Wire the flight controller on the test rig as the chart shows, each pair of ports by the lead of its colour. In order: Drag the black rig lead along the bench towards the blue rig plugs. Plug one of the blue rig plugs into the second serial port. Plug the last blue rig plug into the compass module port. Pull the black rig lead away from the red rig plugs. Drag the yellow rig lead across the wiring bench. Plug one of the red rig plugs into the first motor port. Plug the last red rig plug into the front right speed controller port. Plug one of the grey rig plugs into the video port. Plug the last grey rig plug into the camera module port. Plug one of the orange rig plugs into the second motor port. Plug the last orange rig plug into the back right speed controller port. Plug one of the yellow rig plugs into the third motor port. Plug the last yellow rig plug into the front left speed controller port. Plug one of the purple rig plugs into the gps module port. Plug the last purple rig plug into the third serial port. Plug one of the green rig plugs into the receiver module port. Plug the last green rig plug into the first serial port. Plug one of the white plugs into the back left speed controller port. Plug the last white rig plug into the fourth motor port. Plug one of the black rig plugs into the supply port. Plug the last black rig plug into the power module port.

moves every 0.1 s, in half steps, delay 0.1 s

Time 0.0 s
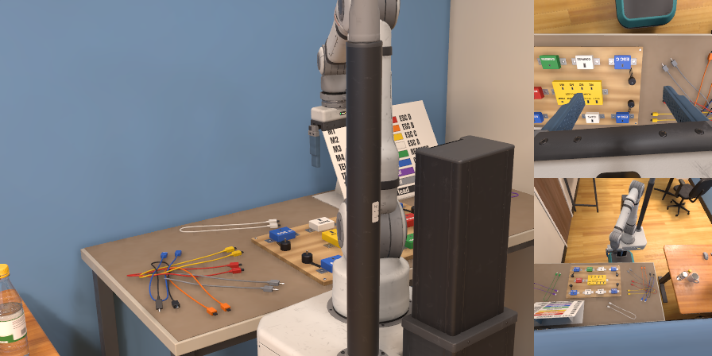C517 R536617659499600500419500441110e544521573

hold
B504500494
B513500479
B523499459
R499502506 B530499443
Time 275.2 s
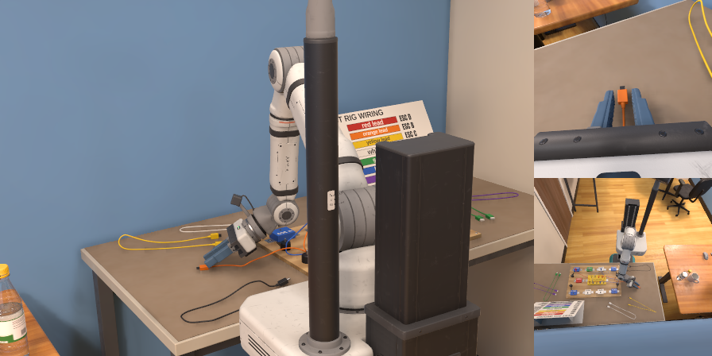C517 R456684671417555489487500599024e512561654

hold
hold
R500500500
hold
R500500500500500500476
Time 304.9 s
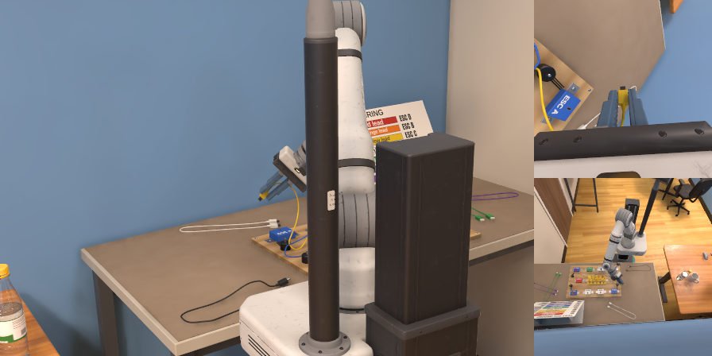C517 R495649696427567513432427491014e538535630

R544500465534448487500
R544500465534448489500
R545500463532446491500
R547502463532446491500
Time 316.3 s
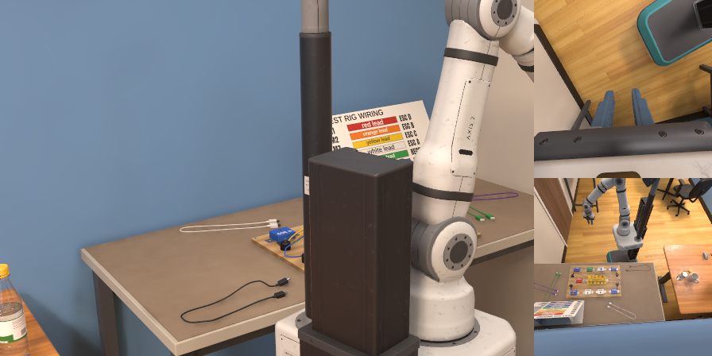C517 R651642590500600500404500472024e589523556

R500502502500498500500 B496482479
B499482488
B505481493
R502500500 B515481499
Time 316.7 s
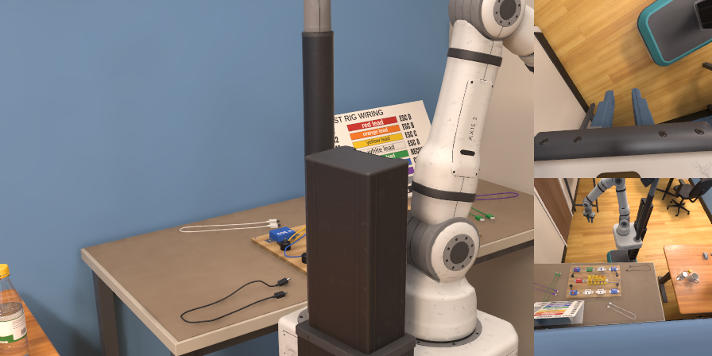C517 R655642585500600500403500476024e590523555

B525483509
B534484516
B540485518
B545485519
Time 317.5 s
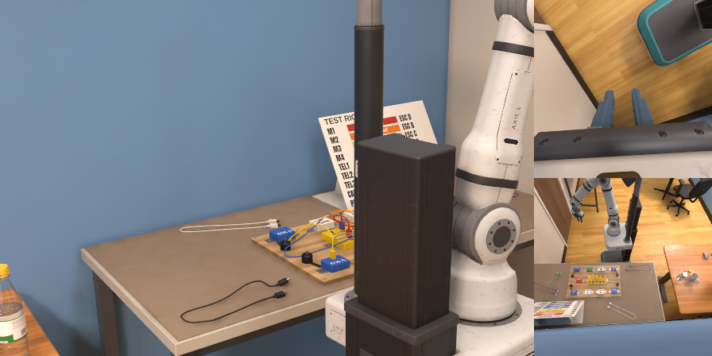C517 R681642601500600500402500480024e615523572

B534488519
B525489519
B515489519
B505489520
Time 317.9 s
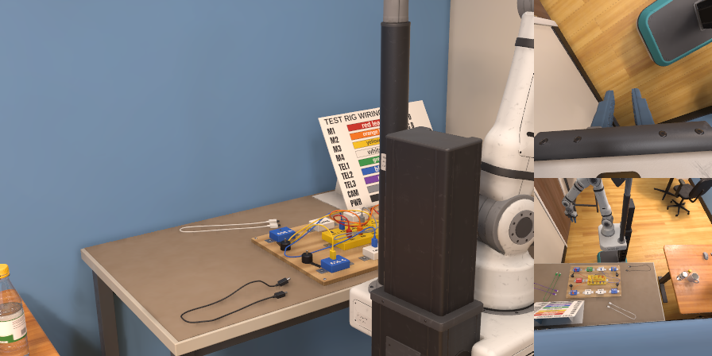C517 R693642610500600500402500480024e626523581

B501489523
B501490523
B504490529
B506490539
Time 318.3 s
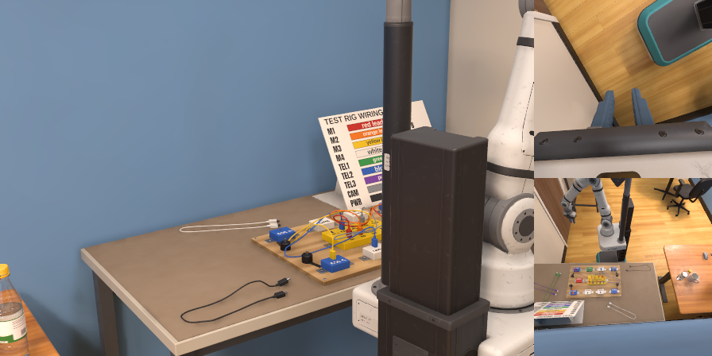C517 R692642614500600500403500477024e628523583

B508491551
B509491564
R500500502 B511492576
R498500502 B514493587
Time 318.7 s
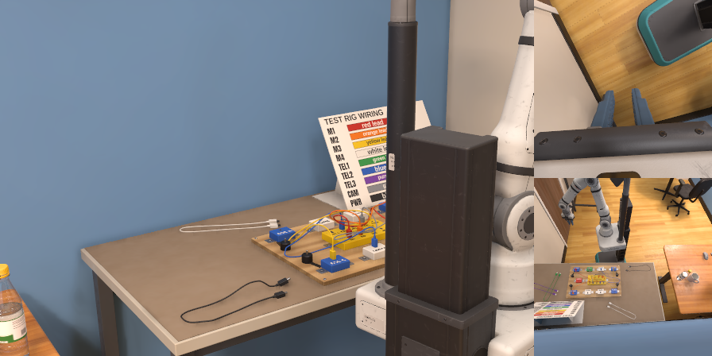C517 R692642622500600500404500470024e629523587

B516494597
B517494608
R500500500 B517495617
B519497624
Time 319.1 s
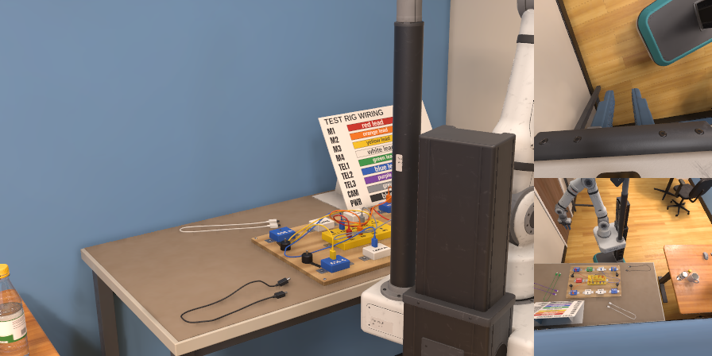C517 R687642640500600500410500457024e630523596

B520499630
R500500502 B521500634
R500498500500498500500 B522502639
R498500502 B524505638
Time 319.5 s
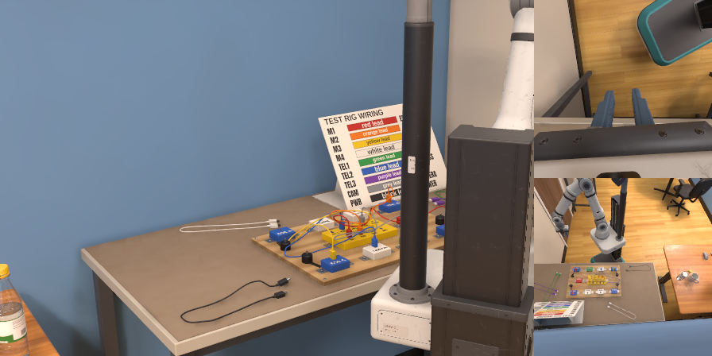C517 R674642663500600500422500438024e629523607

B522504637
B522506636
B525511625
B523509615
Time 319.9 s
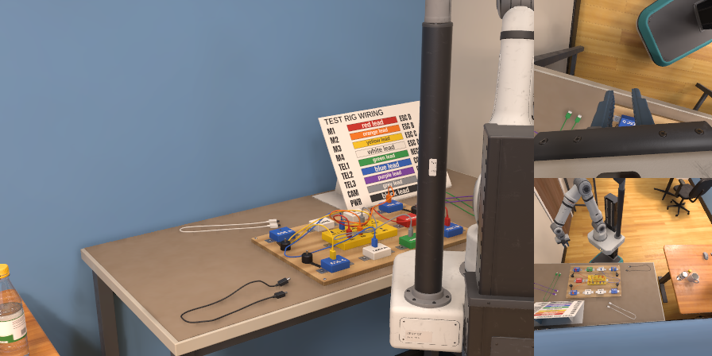C517 R651642686500600501444500417024e623523620

B520507609
B523514593
B522514577
R500502502 B517508565
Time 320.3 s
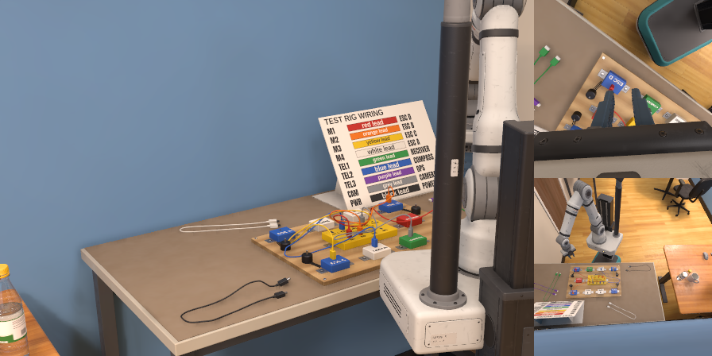C517 R619642703500600500471500404024e612523632

R519494493502502502500 B517512557
B514514552
B510512551
B509514547
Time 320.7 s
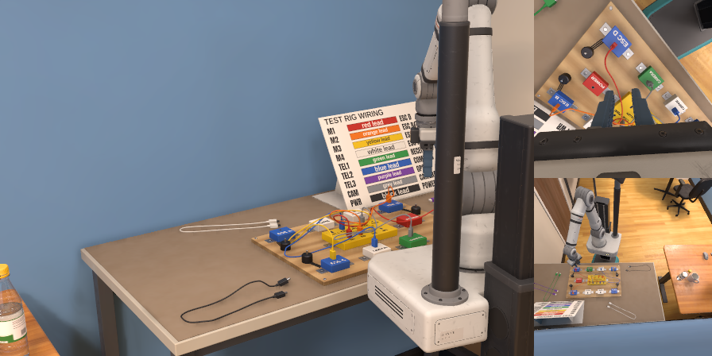C517 R598643712501600500488500401024e605523639

B508517536
B505516530
R509498497 B503516526
B501518517
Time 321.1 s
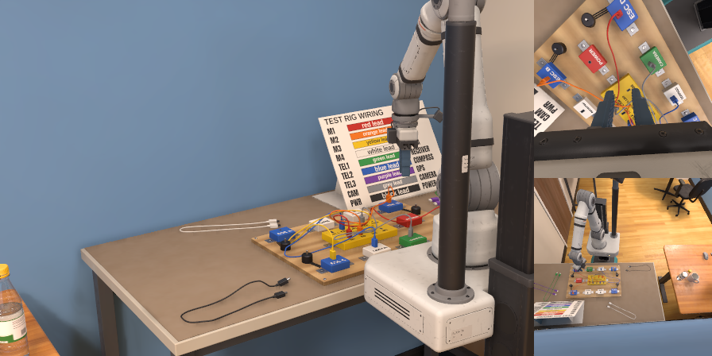C517 R585642713500600500500500400024e600523643

B499518513
hold
hold
hold
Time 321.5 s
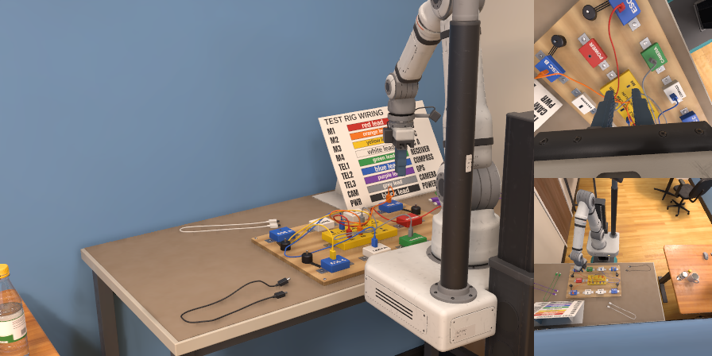C517 R583642714500600500502500400024e599523644

hold
hold
R516500525500504500500 B500500500
R532502550498510502500
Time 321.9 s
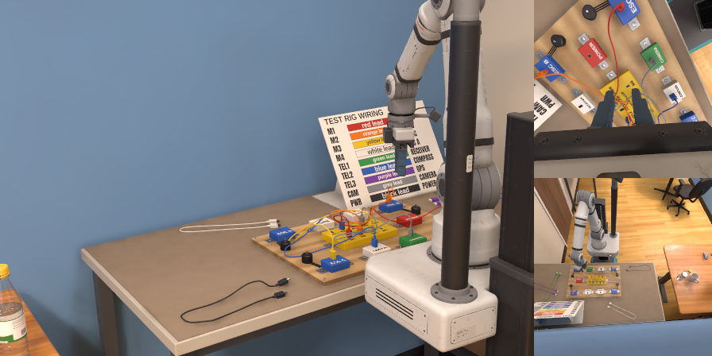C517 R583642714500600500502500400024e599523643

R544504568491530503500
R548504569489548504500
R546504566487560504500
R540506563487562506500
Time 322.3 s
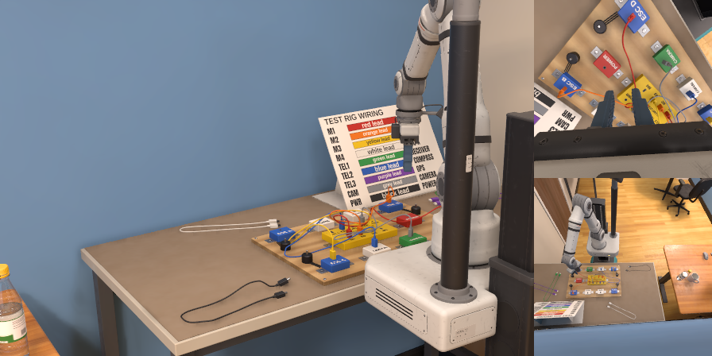C517 R591643726497600496483495402024e600526655

R539506557485562506500
R538504553485562506500
R536504552483562503500
R534504552483560503500
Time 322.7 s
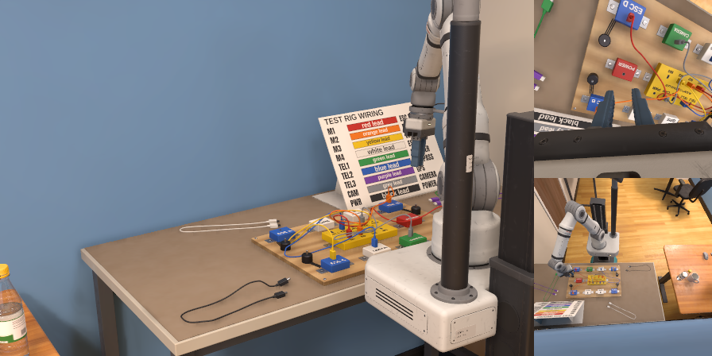C517 R600644738489599488442484420024e605531668

R532504550481560505500
R533504548481560505500
R532504550479560505500
R532504550479560505500
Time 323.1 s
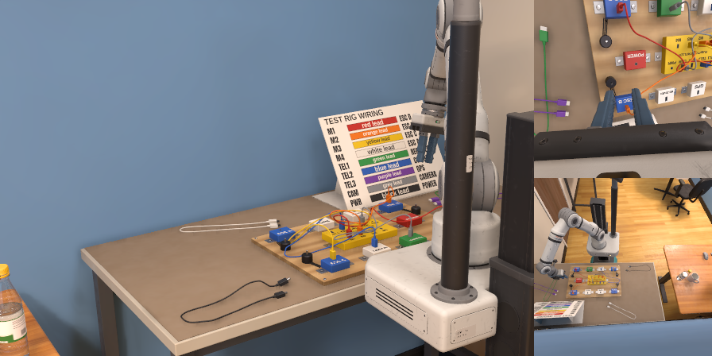C517 R607645748479596481415473455024e610539680

R533506548479558507500
R533506548477558506500
R532506550475558506500
R532508550473558506500
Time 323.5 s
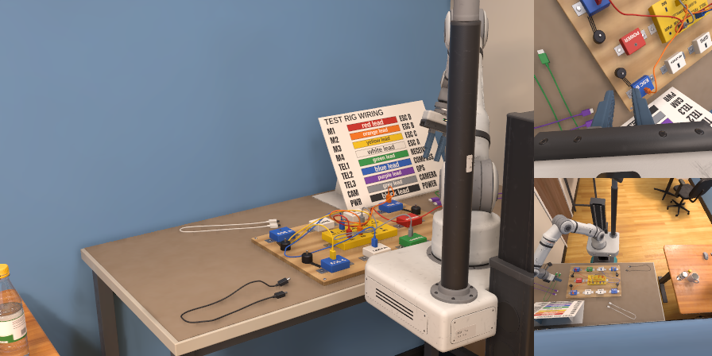C517 R613646758466591477406465499024e617548691

R534510550473556506500
R534512550470556507500
R534516552468554507500
R536520554468554509500
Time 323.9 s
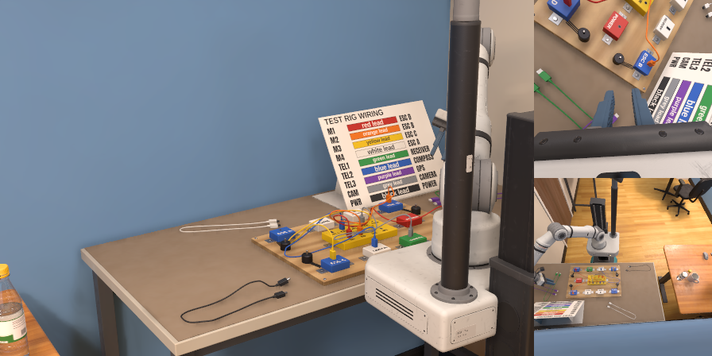C517 R620648769452584476417465543024e625560701

R536530554466554509500
R536540552464552510500
R532554550462550510500
R525568545462550510500
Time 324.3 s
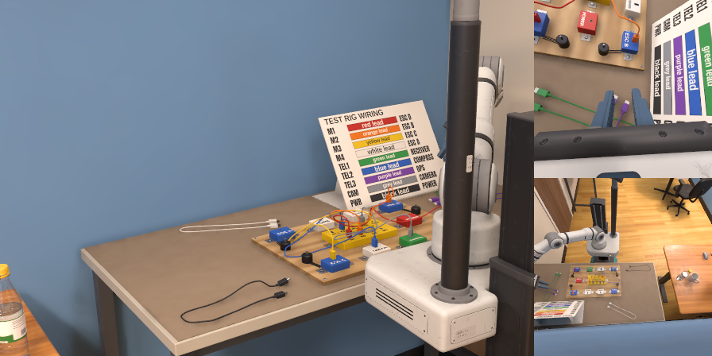C517 R628654780438575477442476578024e635580710

R513578534464544510500
R502582523468538509500
R494574511479526507500
R489558502489514504500
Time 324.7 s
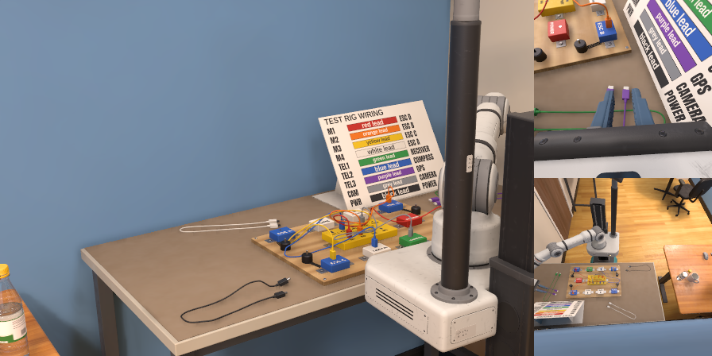C517 R631669787426564480471496595024e641607716

R492532499
hold
hold
R500498500500500500500
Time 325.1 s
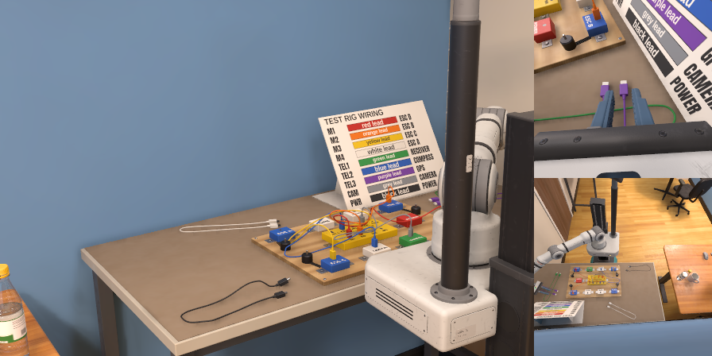C517 R630678787423561481477500597024e641612716

hold
hold
R484514497500502500500
R469528493
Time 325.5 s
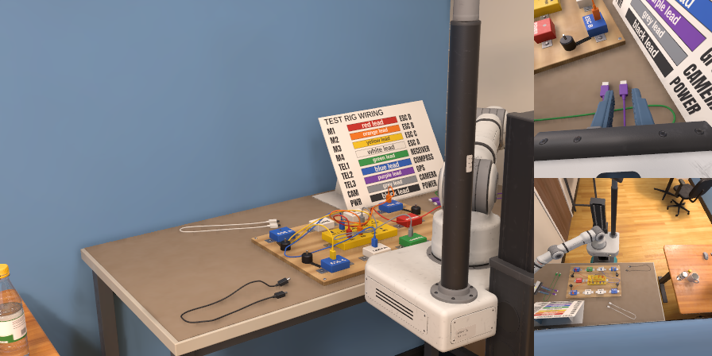C517 R630677787423561481477500597024e641612716

R465536492502502500500
R473534494
R484528497
R492518499
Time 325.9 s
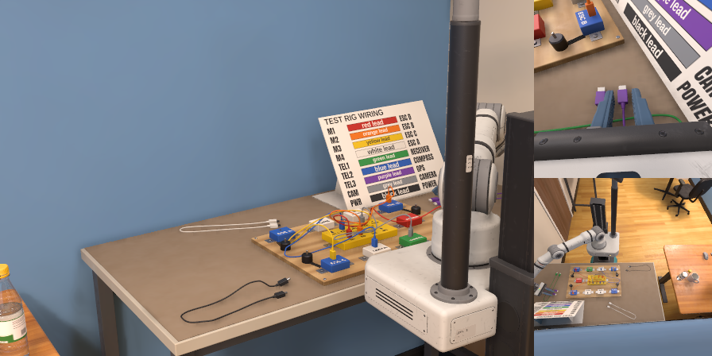C517 R624684786423561483478500598024e639609717

R498508500
hold
hold
R500502500498500500476
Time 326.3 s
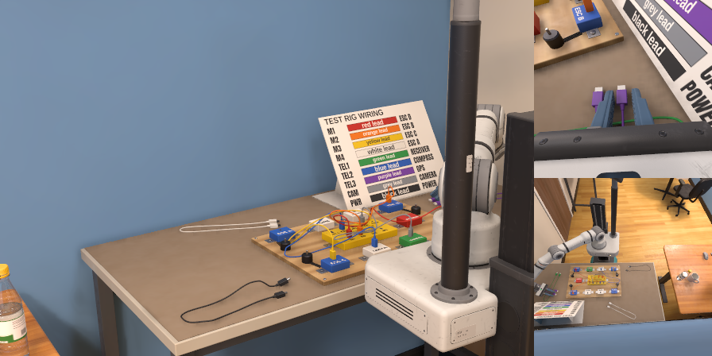C517 R623686786423561483478499598024e638610717

hold
hold
hold
R500502498
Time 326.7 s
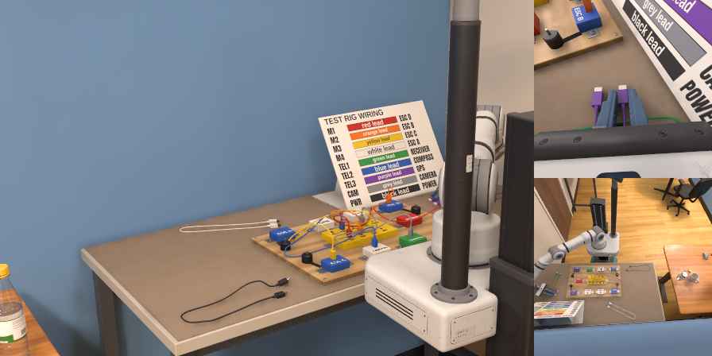C517 R623686786423561483478500598015e638610717

hold
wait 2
R499470496498500498500
R495436493495498495500
R485404490486494484500
